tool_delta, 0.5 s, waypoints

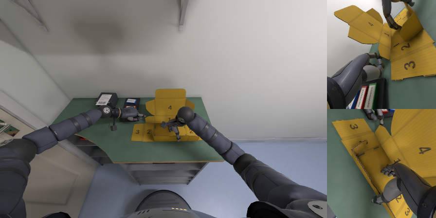R 65 581 334, 13 95 -29, -40 31 86, 82, tips 15 -3 124, 21 94 126, 4 95 125, -13 96 122, -27 97 106. L -178 592 455, 17 95 25, -90 26 -35, 0, tips 33 -78 95, 29 -110 121, 6 -40 64, -10 -38 59, -22 -37 54. Base. Head -2 47. Camera 1463, 0 73 68, 100 0 0

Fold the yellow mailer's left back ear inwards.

R496500514506500501507t499501501i500510498m498504501r500500500l500500501 L563488489498498493500t500500500i500500500m500500500r500500500l501500500 B500500500
